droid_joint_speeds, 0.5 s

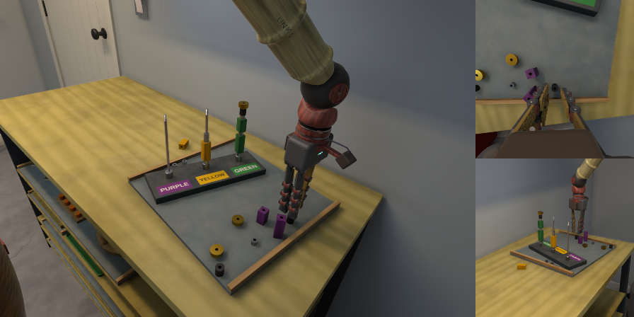R joints 37 45 26 61 1 47 -113, 607 -436 68, 1 1 -100, 97 -26 1, 27. Torso joints 323. Base. Camera 107 -547 496, 74 40 -54, 51 -85 8

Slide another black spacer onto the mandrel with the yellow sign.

[-0.01, 0.04, 0.00, -0.03, -0.02, -0.01, 0.02, 0.79, 0.000, 0.000, 0.000, 0.000]
